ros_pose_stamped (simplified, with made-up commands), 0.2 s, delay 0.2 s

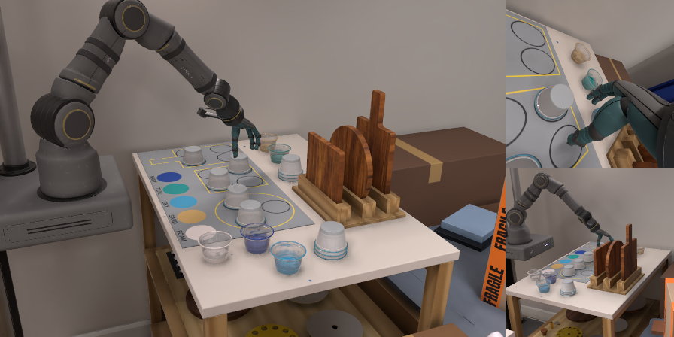R 543 190 82, 4 -5 -100, 89 46 1, 67, tips 12 -1 105, 20 79 106, 5 80 106. Base. Camera 53 -1148 616, 33 86 -38, 93 -36 0
pose: {position: {x: 0.5428, y: 0.1900, z: 0.0818}, orientation: {x: 0.521, y: 0.853, z: -0.009, w: 0.030}}
gripper: {position: 0.0673}
thumb: {thumb_x: 0.0124, thumb_y: -0.0006, thumb_z: 0.1048}
index: {index_x: 0.0200, index_y: 0.0789, index_z: 0.1058}
middle: {middle_x: 0.0054, middle_y: 0.0797, middle_z: 0.1055}
base: {forward: 0.0000, left: 0.0000, turn_left: 0.000}

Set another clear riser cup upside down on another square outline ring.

pose: {position: {x: 0.5490, y: 0.0649, z: 0.0951}, orientation: {x: 0.535, y: 0.844, z: -0.016, w: 0.036}}
gripper: {position: 0.0672}
thumb: {thumb_x: 0.0125, thumb_y: -0.0005, thumb_z: 0.1048}
middle: {middle_x: 0.0054, middle_y: 0.0796, middle_z: 0.1055}
base: {forward: 0.0001, left: 0.0001, turn_left: 0.000}
